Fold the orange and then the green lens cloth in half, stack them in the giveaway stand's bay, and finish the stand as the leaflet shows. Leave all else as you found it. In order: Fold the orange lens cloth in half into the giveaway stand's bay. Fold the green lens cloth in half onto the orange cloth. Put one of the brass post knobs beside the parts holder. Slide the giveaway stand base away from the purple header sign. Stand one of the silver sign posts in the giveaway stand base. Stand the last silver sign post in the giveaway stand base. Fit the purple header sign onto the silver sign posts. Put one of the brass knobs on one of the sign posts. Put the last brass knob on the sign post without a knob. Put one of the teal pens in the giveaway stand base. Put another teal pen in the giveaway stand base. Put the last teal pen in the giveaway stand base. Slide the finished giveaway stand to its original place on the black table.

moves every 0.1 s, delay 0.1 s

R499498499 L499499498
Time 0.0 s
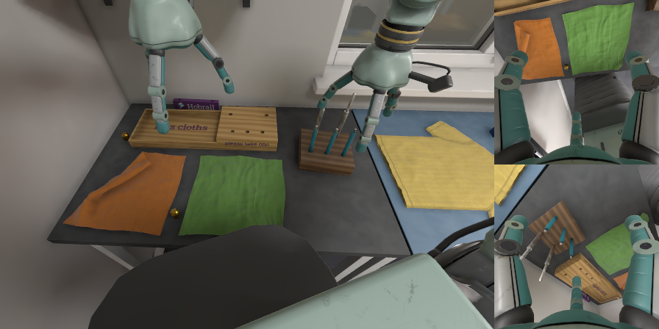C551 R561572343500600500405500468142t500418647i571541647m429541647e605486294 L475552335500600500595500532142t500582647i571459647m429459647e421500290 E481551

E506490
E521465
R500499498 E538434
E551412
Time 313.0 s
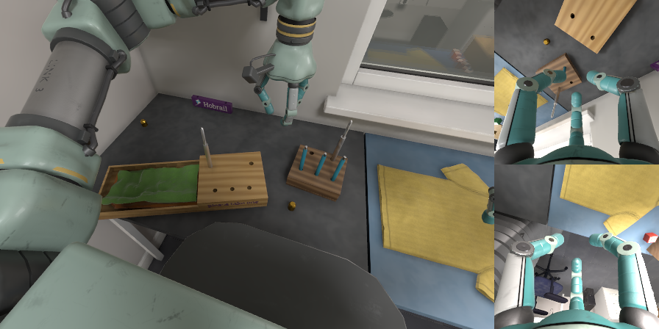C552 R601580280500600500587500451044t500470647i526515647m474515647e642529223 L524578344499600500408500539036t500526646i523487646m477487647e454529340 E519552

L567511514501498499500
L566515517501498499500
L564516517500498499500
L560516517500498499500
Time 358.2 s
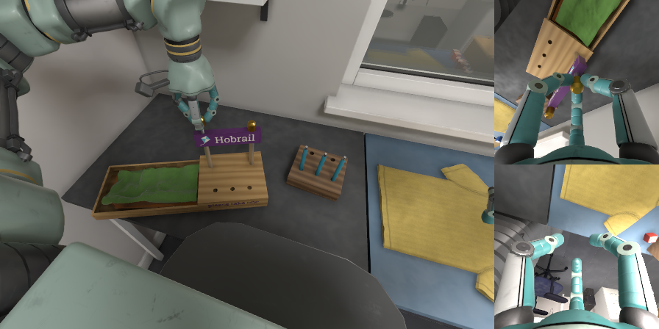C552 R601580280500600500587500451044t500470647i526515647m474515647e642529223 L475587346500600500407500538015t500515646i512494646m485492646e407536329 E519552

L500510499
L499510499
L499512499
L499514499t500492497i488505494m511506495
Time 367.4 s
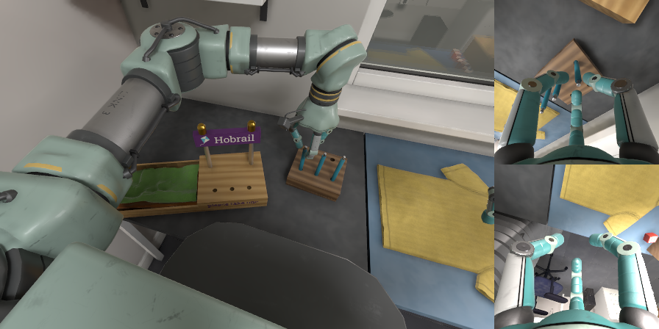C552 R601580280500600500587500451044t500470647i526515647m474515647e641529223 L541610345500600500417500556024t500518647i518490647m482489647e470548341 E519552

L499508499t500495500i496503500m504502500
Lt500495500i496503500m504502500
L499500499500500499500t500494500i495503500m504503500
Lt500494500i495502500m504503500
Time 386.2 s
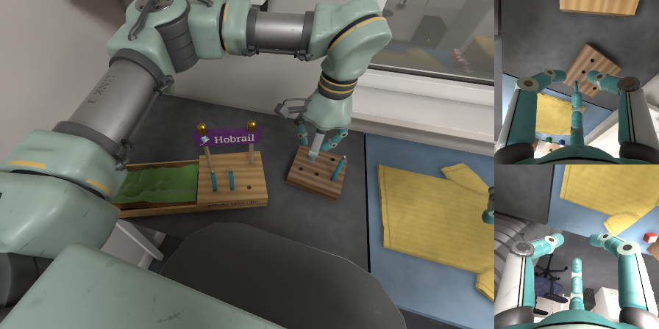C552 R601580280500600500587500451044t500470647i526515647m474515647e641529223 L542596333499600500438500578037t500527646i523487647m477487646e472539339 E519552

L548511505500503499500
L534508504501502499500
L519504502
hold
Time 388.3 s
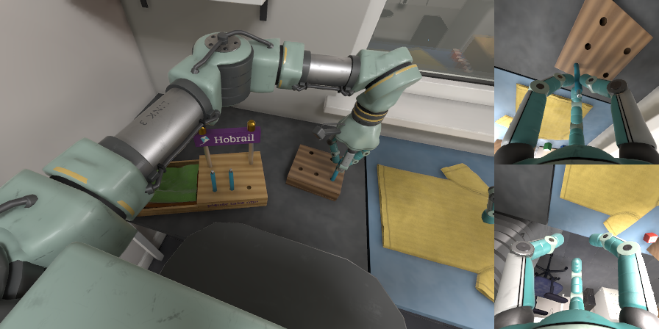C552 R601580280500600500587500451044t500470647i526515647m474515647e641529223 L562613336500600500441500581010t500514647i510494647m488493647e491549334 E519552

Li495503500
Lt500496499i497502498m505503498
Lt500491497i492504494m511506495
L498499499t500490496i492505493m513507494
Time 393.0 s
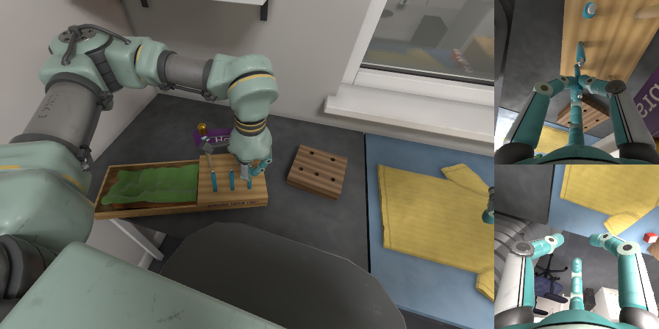C552 R601580280500600500587500451044t500470647i526515647m474515647e642529223 L503612328500600500430500571005t500512646i506496646m490493647e434550341 E519552

hold
Lt501496498i497501499m505505497
Lt500499500i499500500m501500500
Lt500501500i501499500m499499500
Lt500503500i502499500m498499500
Lt500504499i504498499m497499499
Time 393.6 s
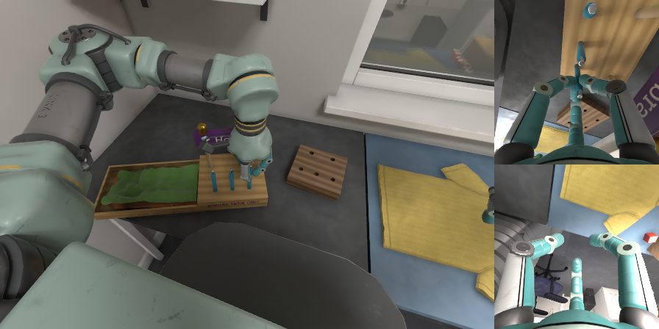C552 R601580280500600500587500451044t500470647i526515647m474515647e642529223 L503612328500600500430500571008t500513647i507495646m488492647e434550341 E519552

Lt500508500i510495500m493497500
Lt500515500i517491500m487493499
Lt500521500i522488501m481490500
Lt500516500i517490501m485492500
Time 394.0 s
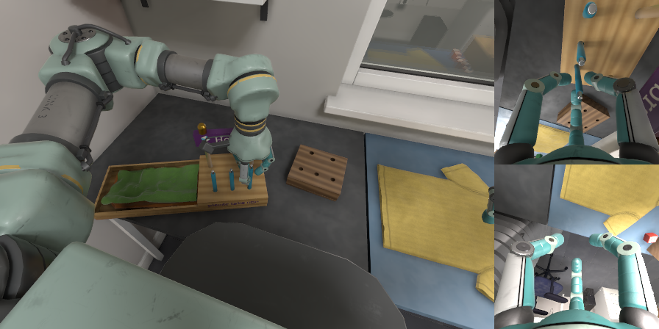C552 R601580280500600500587500451044t500470647i526515647m474515647e642529223 L503612328500600500430500571031t500525647i518490646m480488646e434550341 E519552

hold
hold
Li502499500
hold
L499497500
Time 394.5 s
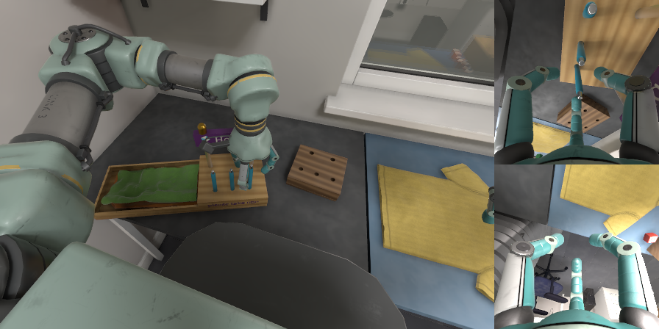C552 R601580280500600500587500451044t500470647i526515647m474515647e642529223 L503612328500600500430500571059t500538647i532482647m468481647e434550341 E519552

L499491499
L499481498
L499471494
L500464487
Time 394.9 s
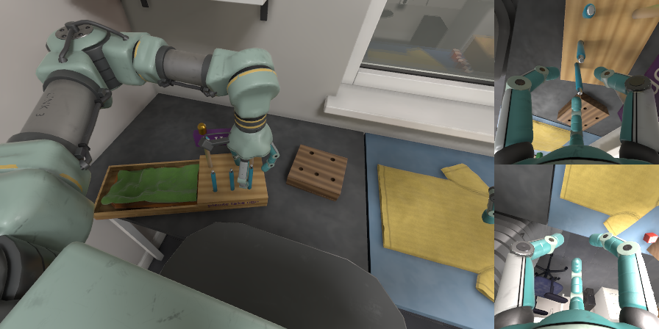C552 R601580280500600500587500451044t500470647i526515647m474515647e642529223 L503608328500600500430500571059t500538647i532481647m467481647e434548341 E519552

L501466481
L501474479
L500485482
L500493489
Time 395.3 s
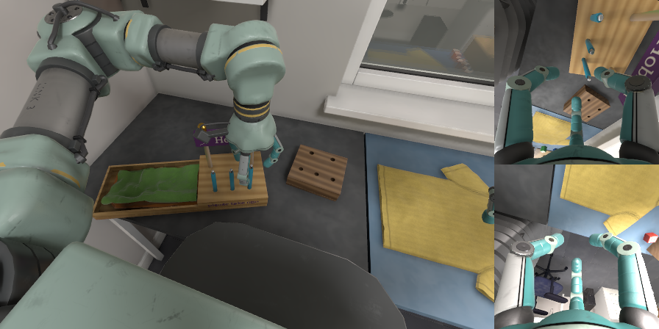C552 R601580280500600500587500451044t500470647i526515647m474515647e642529223 L504598322500600500430500571059t500538647i532481647m467481647e436542341 E519552

hold
L499498498
hold
hold
B496501502
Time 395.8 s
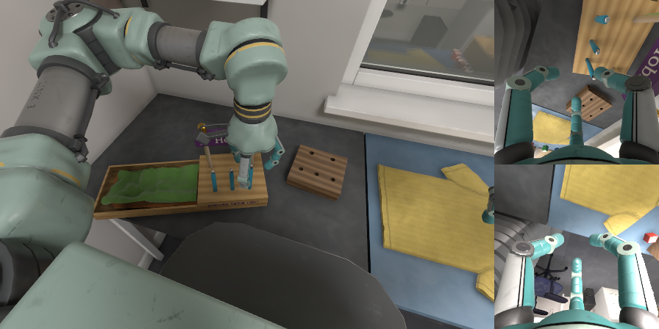C552 R601580280500600500587500451044t500470647i526515647m474515647e642529223 L504597320500600500430500571059t500538647i532481647m467481647e437541341 E519552

B485504509
B469507517
B456510524
B449511528
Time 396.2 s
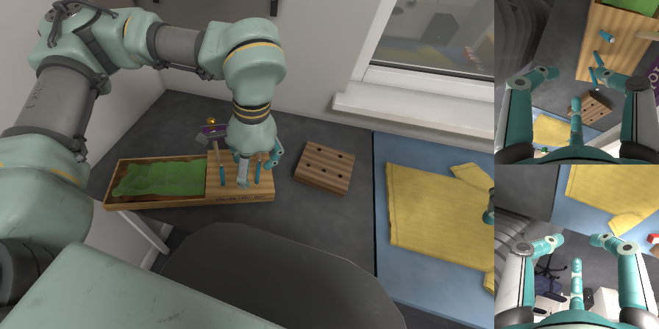C553 R592575277499600499587500451044t500470647i526515647m474515647e633524219 L495593317499600499430500571059t500538647i532481647m467481647e429536339 E519552

B448511528
B455510525
B469507518
B486503509
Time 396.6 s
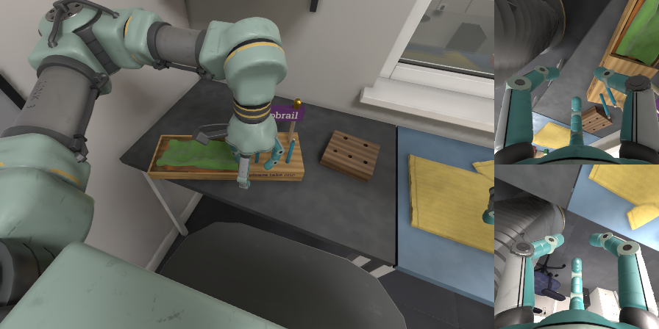C551 R596576282500600501587500451044t500470647i526515647m474515647e640526228 L499594323500600501430500571059t500538647i532481647m467481647e435538346 E519552

hold
hold
hold
hold
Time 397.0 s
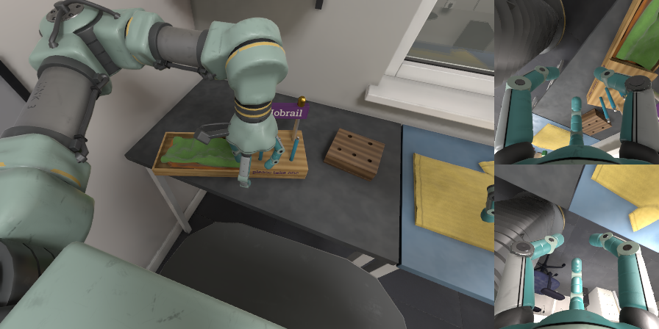C552 R598577284499600499587500451044t500470647i526515647m474515647e638526227 L501595325499600499430500571059t500538647i532481647m467481647e433538344 E519552

hold
hold
hold
hold
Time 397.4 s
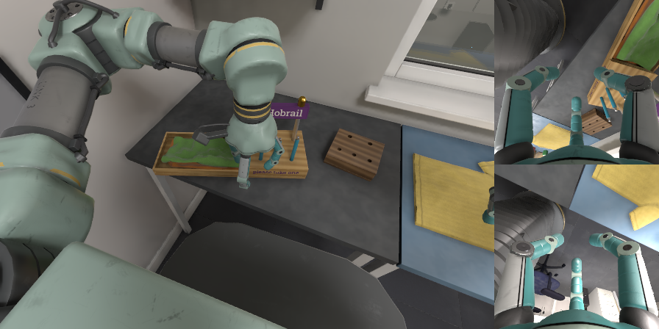C552 R601581284500600500587500450044t500470647i526515647m474515647e642531228 L504599325500600500430500572059t500538647i532481647m467481647e438543347 E519552

hold
hold
hold
L493502503500496500500t500502500i502499500m498499500
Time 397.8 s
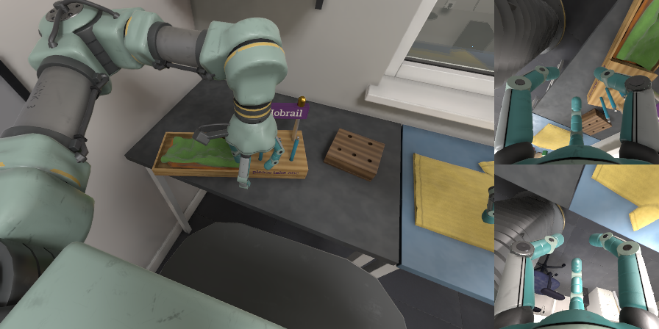C551 R597577283500600500587500451044t500470647i526515647m474515647e638526226 L500594323500600500430500571059t500538647i532481647m467481647e433538344 E519552

L487508508500492500500t500510500i509495500m491495500
L481520515500488500500
L478533519500486499500
L482547519500488499500
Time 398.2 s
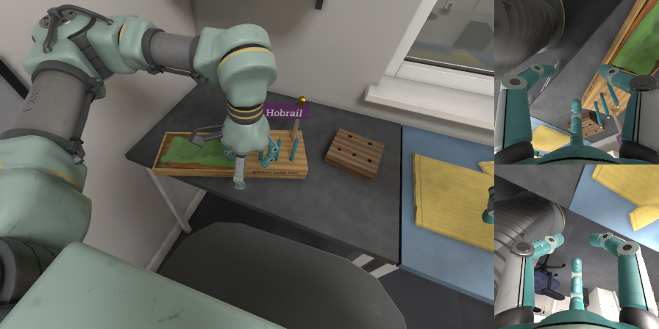C551 R597576283500600500587500451044t500470647i526515647m474515647e638526226 L497598327500600500424500565076t500546647i539477647m460477647e430540344 E519552

L488556517m499500500
L494559514501496500500
L498557512
L499551510
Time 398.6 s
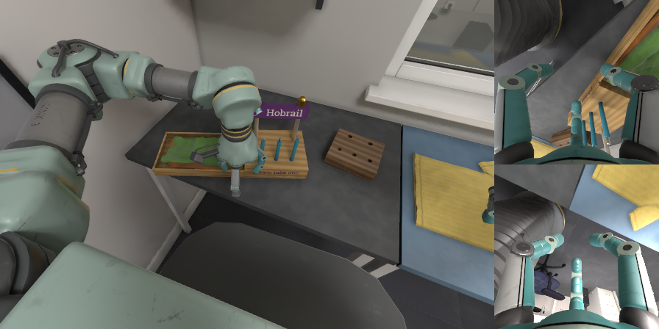C551 R598576283500600500587500451044t500470647i526515647m474515647e638526226 L493616333500600500418500558079t500548647i541477647m459476647e424552343 E519552

L500543508
L499532505
L499521503
L499511501
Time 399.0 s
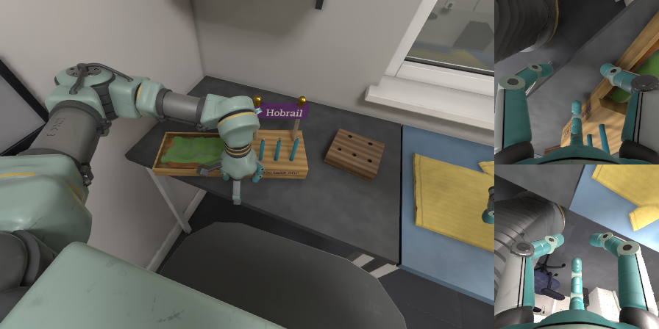C551 R597576283500600500587500451044t500470647i526515647m474515647e638526226 L493630335500600500418500558079t500548647i541477647m459476647e424561342 E519552

L499505500
hold
hold
hold
hold
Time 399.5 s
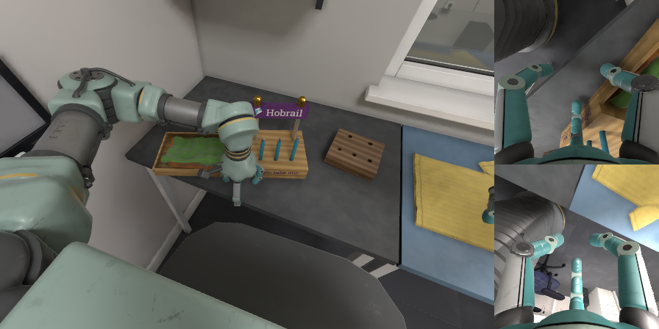C551 R598576283500600500587500451044t500470647i526515647m474515647e638526226 L493632336500600500418500558079t500548647i541477647m459476647e424563342 E519552

hold
L500498499
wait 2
L500498501
L501499504
L501499508
L502499512500501500500
L502498516
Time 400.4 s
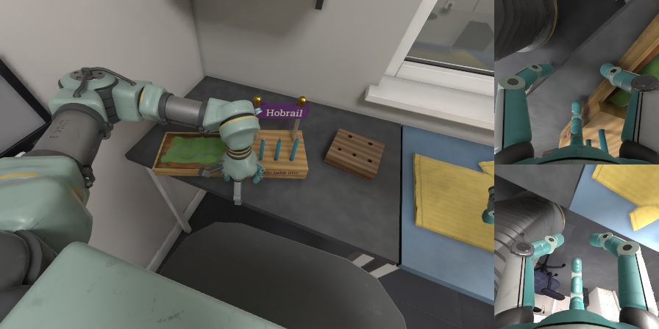C551 R598576283500600500587500451044t500470647i526515647m474515647e638526226 L494632337500600500418500558079t500548647i541477647m459476647e424563342 E519552

L503498519500503500500
L504499526500504499500
L507499535501507499500
L508499542501509499500m496502500
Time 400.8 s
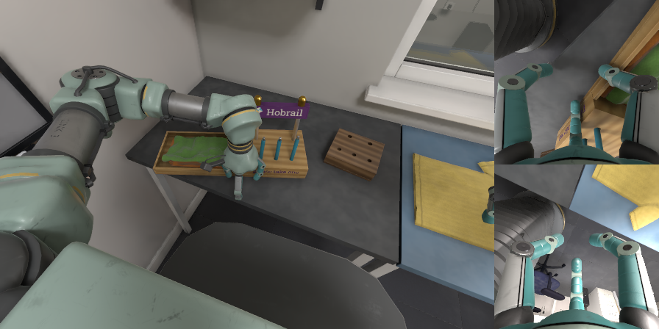C552 R601581284500600500587500450044t500470647i526515647m474515647e642531228 L498637343499600499419500559075t500544646i541476647m462475647e429568345 E519552

L509500546501510499500t500505501
L509499545501510499500m493502500
L509499545501510499500t500505501m492502500
L508499546500510500500m491502500
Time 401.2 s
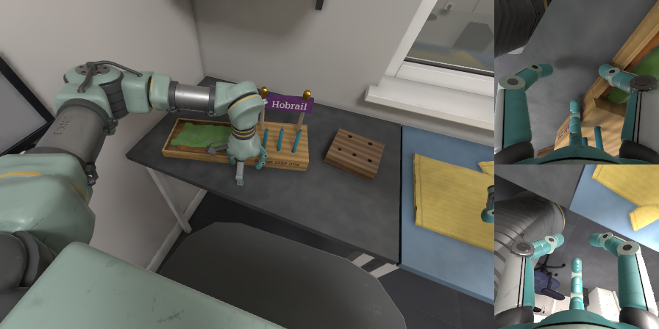C552 R602582285500600500587500450044t500470647i526515647m474515647e642531228 L501637355500600500425500566075t500545647i541476647m463476647e432566346 E519552

L508499545500510500500t500505500m491501499
L508500546500510499500t500505500m490501499
L508500545501510499500
L508499545501510499500t500506500m489501500
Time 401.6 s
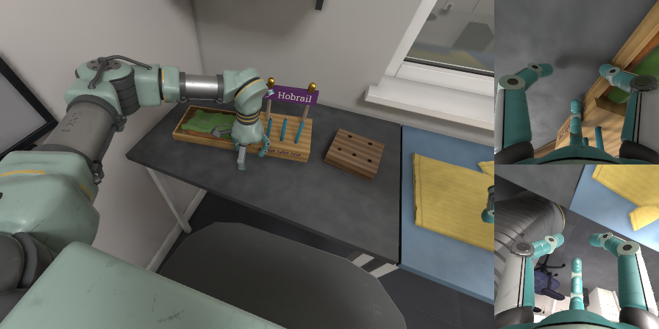C552 R602581285500600500587500450044t500470647i526515647m474515647e642531228 L503637368500600499432500574076t500546647i541476647m462477646e438564347 E519552

L508499545501509499500
L508499545500509499500m490500499
L509499544500509500500t500506500m490500499
L509499542500508500500
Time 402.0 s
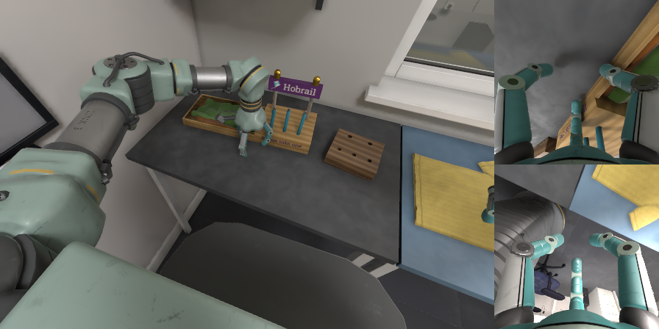C552 R602581285500600500587500450044t500470647i526515647m474515647e642531228 L506637382500600500440500580077t500546646i541476647m460477647e445564348 E519552

L509499539501506500500m489501500
L508499533t500507501
L507499528
L506499521
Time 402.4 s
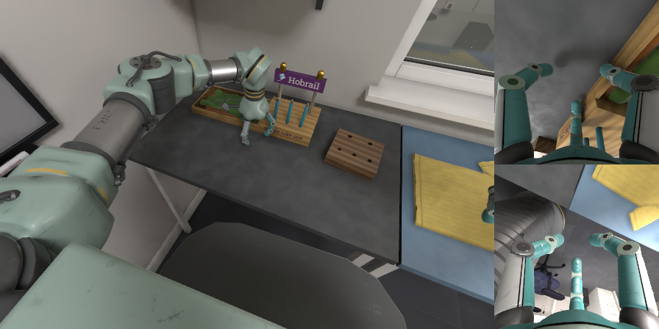C552 R602581285500600500587500450044t500470647i526515647m474515647e642531228 L508637393500600500447500585078t500547646i541476647m459476647e456564348 E519552

R499499500 L505499515500500500500
L503498509t500504500
hold
hold
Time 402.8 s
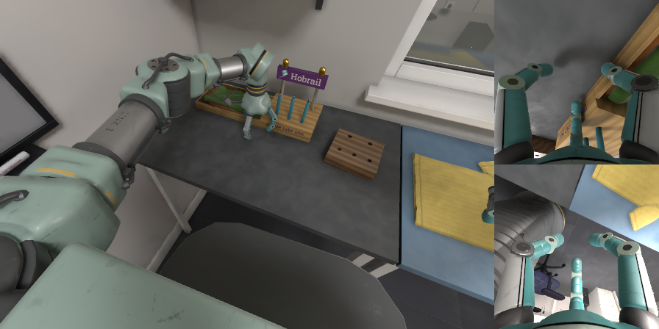C552 R601581284500600500587500450044t500470647i526515647m474515647e642531228 L510637398500600500448500585080t500549647i541476647m459476647e463565347 E519552

Lt500498499i496502499m501503499
Lt500492498i490506498m509506498
Lt500488498i485508497m515510497
L499498500t500493499i491505498m510508498
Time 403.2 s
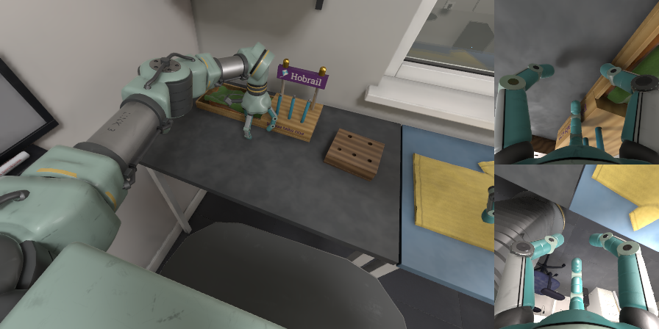C552 R601581284500600500587500450044t500470647i526515647m474515647e642531228 L510637399500600500448500585073t500546646i537478646m462476646e464565347 E519552

L496497495t500507501i506497501m494500501
L493492489t500520502i521488503m478490503
L490486481t500522501i524486502m475487502
L489478474
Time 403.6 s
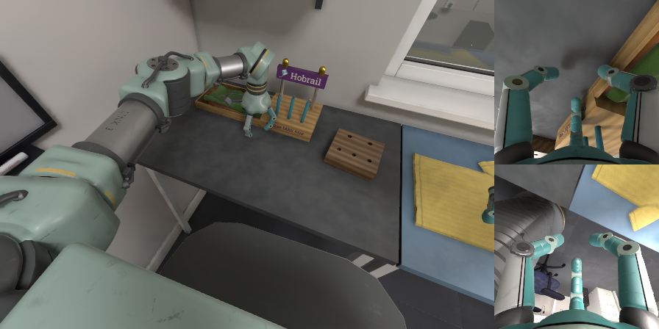C552 R597577283500600500587500451044t500470647i526515647m474515647e638526226 L505631396500600500447500585072t500548647i537479646m463479646e457559345 E519552

L489469469
L490460467
L490452466
L491448466
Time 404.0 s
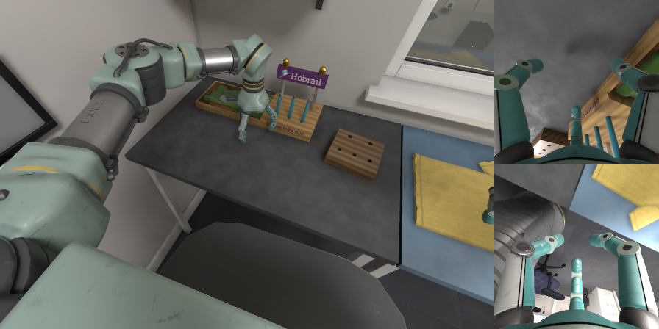C552 R597576283500600500587500451044t500470647i526515647m474515647e638526226 L502623387500600500447500585108t500562647i553469647m446469647e446553346 E519552

L491446465
L492446466
L492448467
L493454471
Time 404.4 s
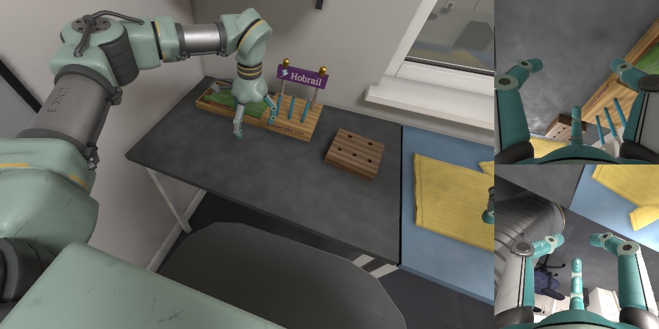C551 R597576283500600500587500451044t500470647i526515647m474515647e638526226 L500606377500600500447500585108t500562646i554469647m446469647e436542345 E519552

L494464477
L496476485
hold
hold
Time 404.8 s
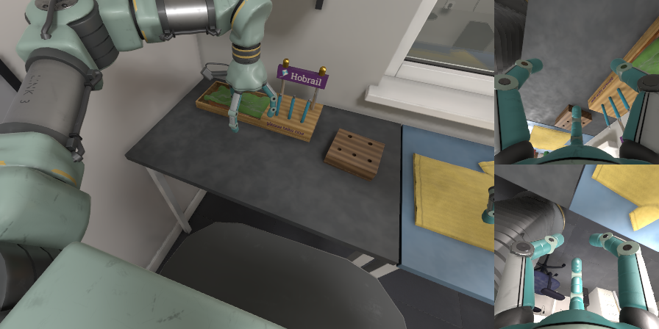C551 R597576283500600500587500451044t500470647i526515647m474515647e638526226 L498593369500600500447500585108t500562646i554469647m446469647e432534343 E519552

hold
hold
hold
hold
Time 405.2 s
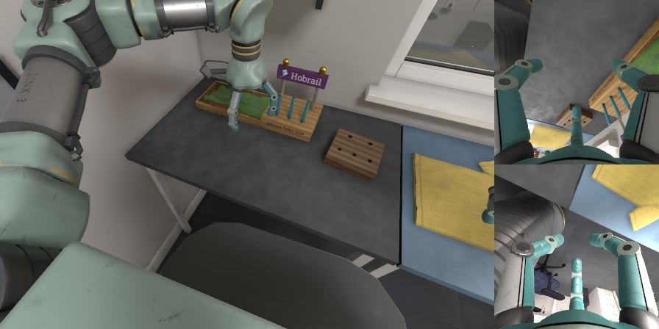C551 R597577283500600500587500451044t500470647i526515647m474515647e638526226 L498592368500600500447500585108t500562646i554469647m446469647e432533343 E519552

hold
L499499499
hold
hold
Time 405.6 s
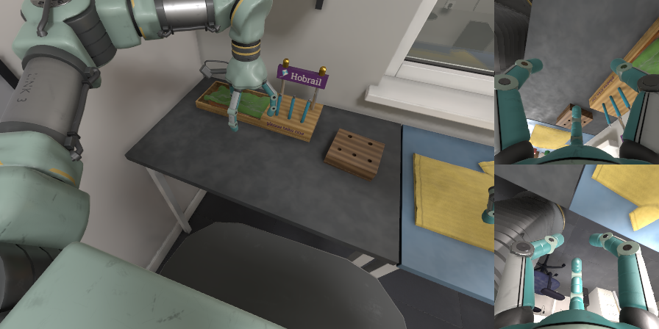C551 R597576283500600500587500451044t500470647i526515647m474515647e638526226 L498592368500600500447500585108t500562646i554469647m446469647e432533343 E519552

hold
hold
hold
hold
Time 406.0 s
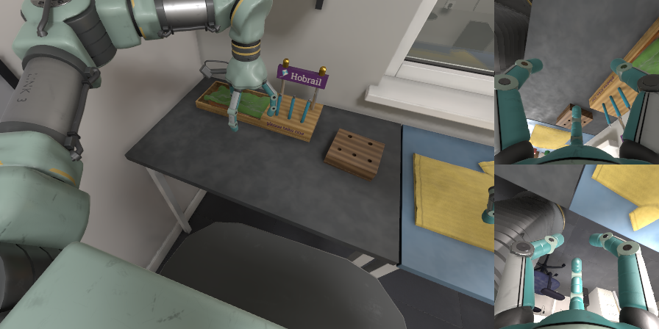C551 R597576283500600500587500451044t500470647i526515647m474515647e638526226 L498592368500600500447500585108t500562646i554469647m446469647e432533343 E519552

done
